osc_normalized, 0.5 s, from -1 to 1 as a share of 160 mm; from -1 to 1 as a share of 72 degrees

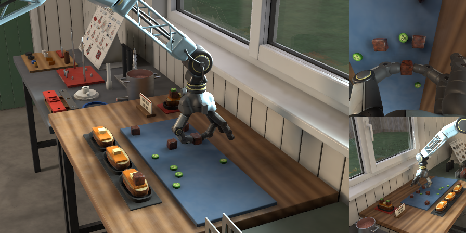R 902 -50 50, 3 0 -100, 99 -11 3, 23, tips 0 -26 158, 30 111 168, 0 20 160, -30 111 167. Base. Camera 126 -1288 800, 44 79 -42, 87 -49 0

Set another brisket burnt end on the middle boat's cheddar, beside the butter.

[-0.766, 0.248, 0.133, 0.000, 0.003, 0.007, 0.90, 0.000, 0.000, 0.000, 0.000, -0.039, 0.024, 0.000, 0.000, 0.000, 0.000, -0.045, 0.028, 0.000, 0.000, 0.000]
